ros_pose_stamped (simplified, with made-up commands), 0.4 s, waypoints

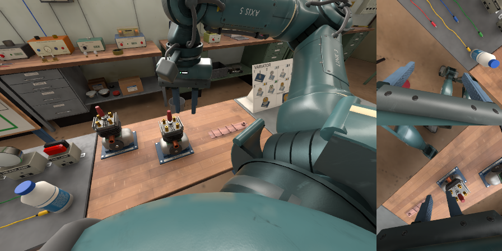R 309 -226 285, 0 0 -100, 70 71 0, 32. L 391 391 259, -1 0 -100, 21 -98 0, 110. Base. Head -40 45. Camera 92 -52 497, 54 -46 -71, -64 -77 0
right_pose: {position: {x: 0.3087, y: -0.2263, z: 0.2851}, orientation: {x: -0.379, y: -0.925, z: 0.001, w: 0.000}}
right_gripper: {position: 0.0317}
left_pose: {position: {x: 0.3906, y: 0.3909, z: 0.2590}, orientation: {x: 0.995, y: 0.104, z: -0.003, w: 0.000}}
left_gripper: {position: 0.1100}
base: {forward: 0.0000, left: 0.0000, turn_left: 0.000}
head: {pan: -0.700, tilt: 0.785}

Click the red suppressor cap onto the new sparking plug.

finished: true
